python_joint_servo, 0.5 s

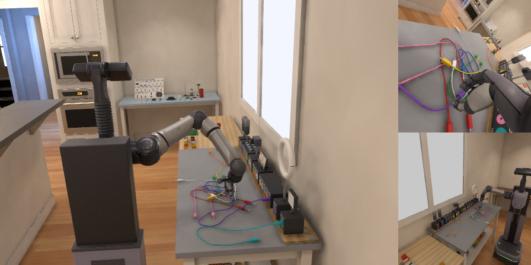R joints 122 47 -80 106 -90 86 21, 133 -514 859, 0 0 -100, 99 15 0, 28, tips 13 19 104, 17 59 105, 4 61 105, -11 61 102. Torso joints 750. Base. Camera -1206 -336 1582, 96 -3 -29, -5 -100 -4
arm.servo_j([2.137, 0.817, -1.393, 1.842, -1.574, 1.505, 0.360])
arm.gripper.move(0.028)
arm.move_thumb(0.013, 0.019, 0.104)
arm.move_index(0.017, 0.059, 0.105)
arm.move_middle(0.004, 0.061, 0.105)
arm.move_ring(-0.011, 0.061, 0.102)
torso.move(0.750)
base.move(0.000, 0.000, 0.000)

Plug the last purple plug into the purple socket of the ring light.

arm.servo_j([2.146, 0.801, -1.350, 1.893, -1.469, 1.430, 0.434])
arm.gripper.move(0.029)
arm.move_thumb(0.013, 0.018, 0.104)
arm.move_index(0.017, 0.060, 0.105)
